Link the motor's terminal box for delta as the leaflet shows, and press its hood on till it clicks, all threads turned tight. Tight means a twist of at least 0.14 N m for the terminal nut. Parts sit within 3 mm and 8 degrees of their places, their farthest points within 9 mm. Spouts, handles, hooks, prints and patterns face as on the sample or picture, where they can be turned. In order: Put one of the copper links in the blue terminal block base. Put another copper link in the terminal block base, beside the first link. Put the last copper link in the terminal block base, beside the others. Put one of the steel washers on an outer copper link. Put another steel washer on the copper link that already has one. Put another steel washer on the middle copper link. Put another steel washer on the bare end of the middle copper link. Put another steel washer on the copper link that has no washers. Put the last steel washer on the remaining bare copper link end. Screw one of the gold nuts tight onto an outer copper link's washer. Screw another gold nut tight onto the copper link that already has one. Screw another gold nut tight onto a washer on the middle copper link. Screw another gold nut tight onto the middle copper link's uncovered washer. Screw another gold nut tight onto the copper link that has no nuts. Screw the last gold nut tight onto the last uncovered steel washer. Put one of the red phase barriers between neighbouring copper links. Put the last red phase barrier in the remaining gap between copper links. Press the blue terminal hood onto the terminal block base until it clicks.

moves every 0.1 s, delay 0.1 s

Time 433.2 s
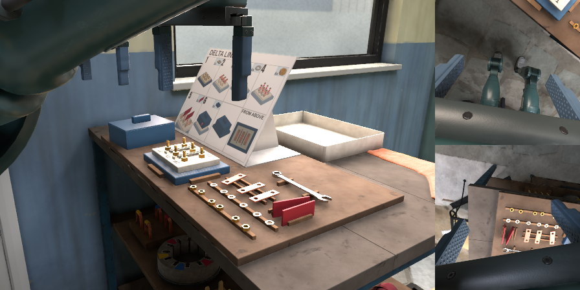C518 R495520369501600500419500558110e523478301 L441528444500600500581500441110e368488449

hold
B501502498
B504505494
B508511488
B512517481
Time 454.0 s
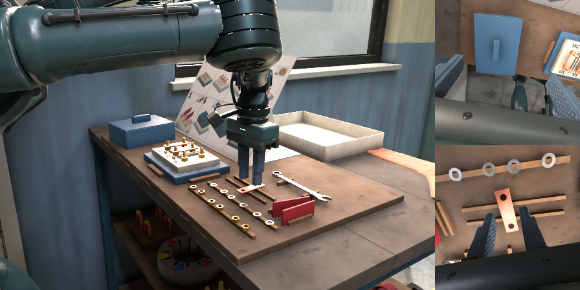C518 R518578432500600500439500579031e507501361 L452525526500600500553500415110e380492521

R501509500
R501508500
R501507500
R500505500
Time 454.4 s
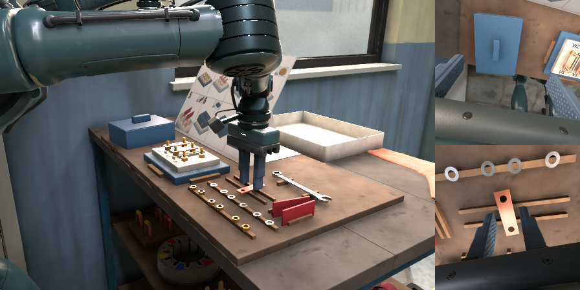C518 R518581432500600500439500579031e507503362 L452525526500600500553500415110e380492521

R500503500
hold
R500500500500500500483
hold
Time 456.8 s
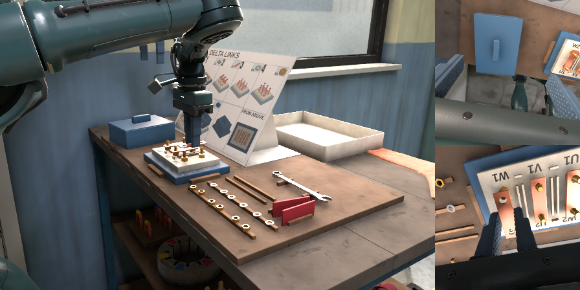C518 R485567459500600500447500585018e497494387 L452525526500600500553500415110e380492521

R501502500
hold
hold
R500501500
R499502500
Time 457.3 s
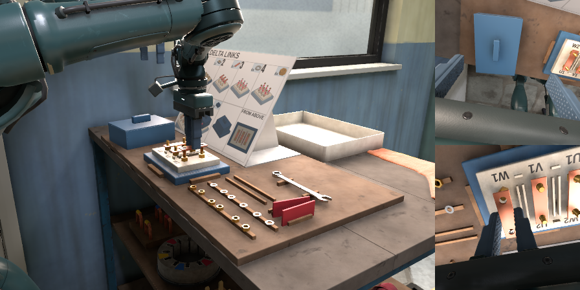C518 R485568459500600500447500585018e497495387 L452525526500600500553500415110e380492521

R499503500500501500500
R500504500
R500506500
R500506500
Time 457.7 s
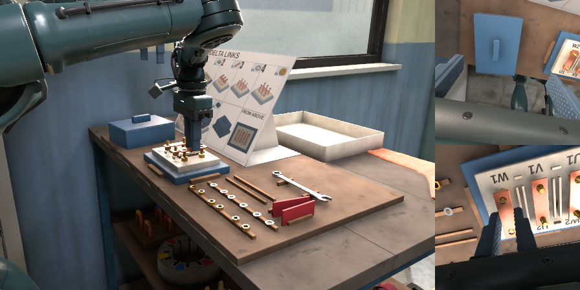C518 R485570459500600500447500585018e497496388 L452525526500600500553500415110e380492521

R500506500
R500505500
R500506500
R500506500
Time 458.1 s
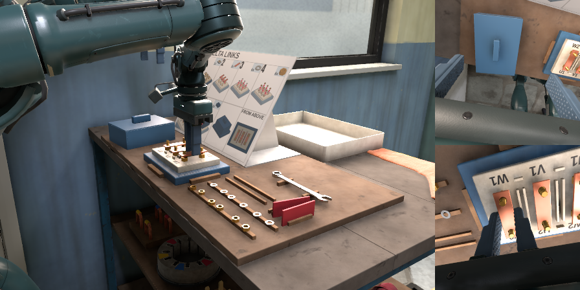C518 R485572459500600500447500585018e497497388 L452525526500600500553500415110e380492521

R500504500
hold
hold
R500502500500500500510
R500502500500500500508
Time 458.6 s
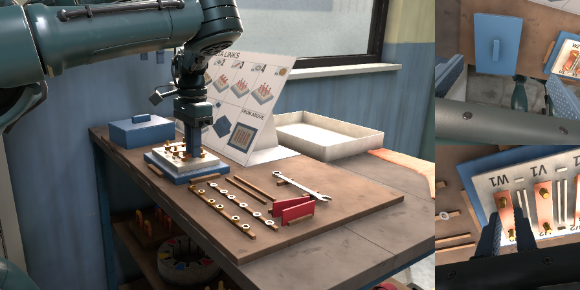C518 R485573459500600500447500585020e497497388 L452525526500600500553500415110e380492521

hold
hold
R500498500
R500493500
R500489500500501500500
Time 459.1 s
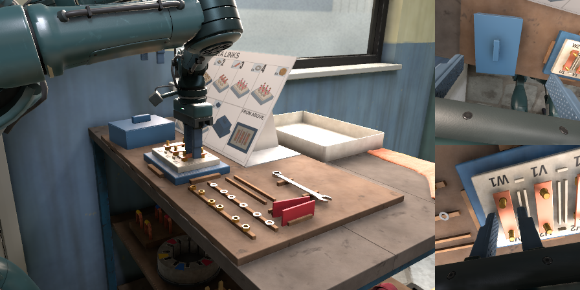C518 R485572459500600500447500585026e497497388 L452525526500600500553500415110e380492521

R500487500500506500500
R501487498500511500500
R503489495500516500500
R506491491500518500500
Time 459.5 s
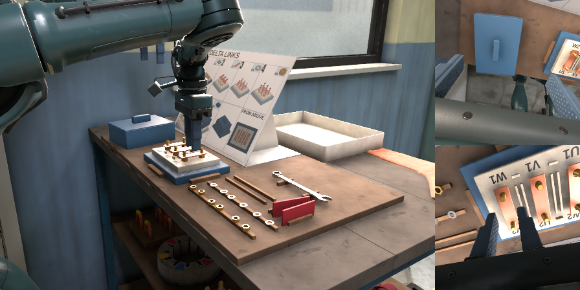C518 R485568459500600500457500590026e497495387 L452525526500600500553500415110e380492521

R508494488500519500500
R508497486500519500500
R507500486500519500500e504493489
R507501486500519500500
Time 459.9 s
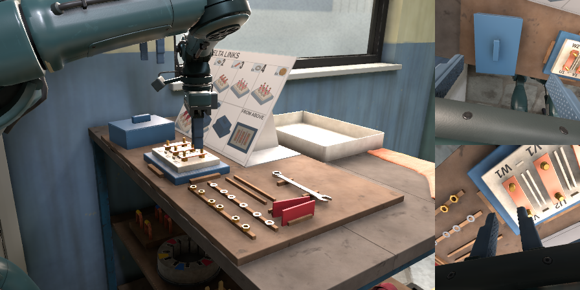C518 R489566453500600500487500599026e499491381 L452525526500600500553500415110e380492521

R508501486500519500500
R508502486500519500500
R508502487500519500500
R508502487500519500500
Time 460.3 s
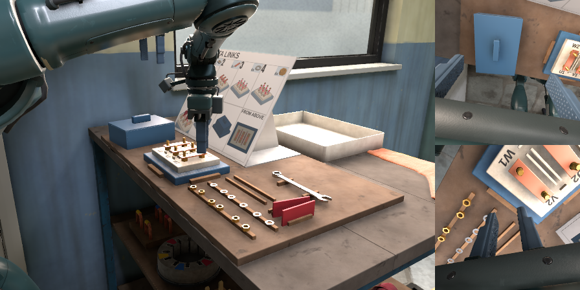C518 R492566447500600500515500599026e501490376 L452525526500600500553500415110e380492521

R507503487500519500500
R507503486500520500500
R507504487500519500500
R508505487500519500500
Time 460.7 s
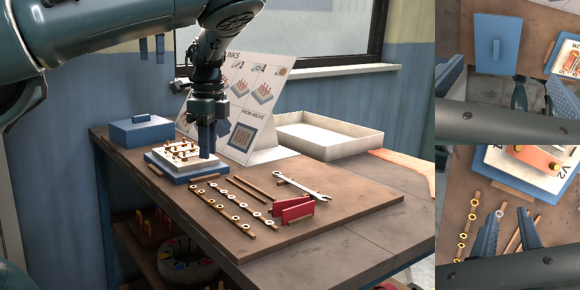C518 R496568442500600500543500590026e503489371 L452525526500600500553500415110e380492521

R507507487499519500500e501496492
R506509489500519500500
R504511492500519500500
R503513494500518500500
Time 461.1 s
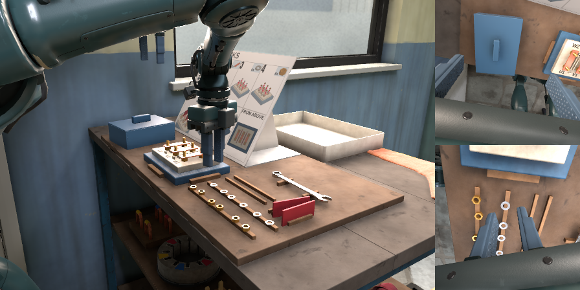C518 R498571437500600500563500577026e503488368 L452525526500600500553500415110e380492521

R502514497500517500500
R501512499500515500500
R500510500500512500500
R500508500500509500500
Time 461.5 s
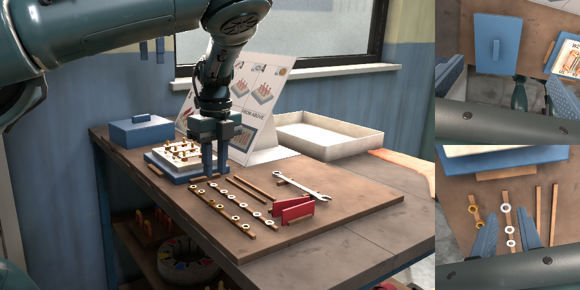C518 R499576436500600500581500559026e504490368 L452525526500600500553500415110e380492521

R500505500500506500500
R500503501500504500500
hold
R500501500
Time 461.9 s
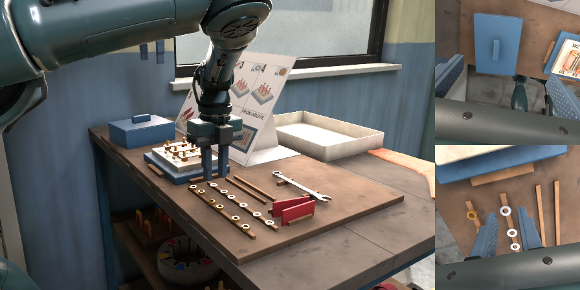C518 R499578436500600500585500553026e504491369 L452525526500600500553500415110e380492521

hold
hold
R499503500
R498506499
R498508499
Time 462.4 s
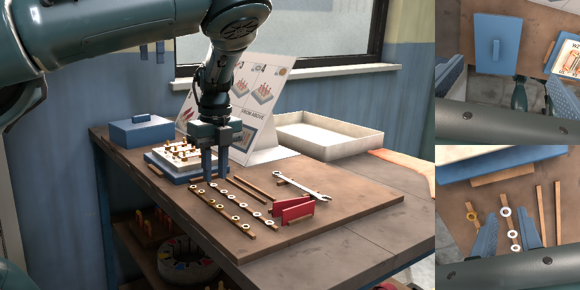C518 R498579436500600500585500553026e504492369 L452525526500600500553500415110e380492521

R499509499
R499508500
R500505500
R500502500
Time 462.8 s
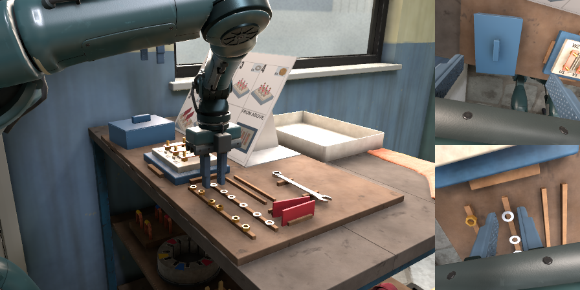C518 R498582436500600500585500553026e504493369 L452525526500600500553500415110e380492521

R500501500
R500501500500500500485
R500500500
hold
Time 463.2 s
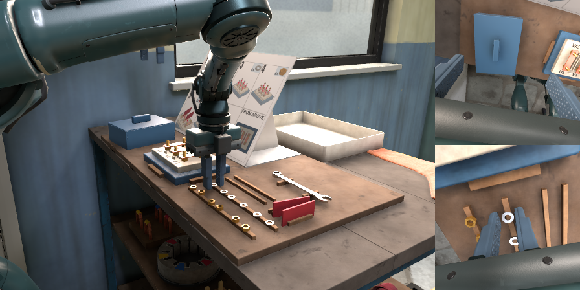C518 R498583436500600500585500553015e504494369 L452525526500600500553500415110e380492521

hold
hold
R500496500
R500490500
R500481500
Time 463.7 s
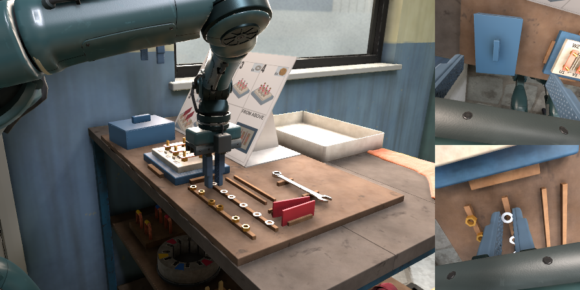C518 R498581436500600500585500553015e504493369 L452525526500600500553500415110e380492521

R499472501
R495467507
R490467515
R481475527e489486523
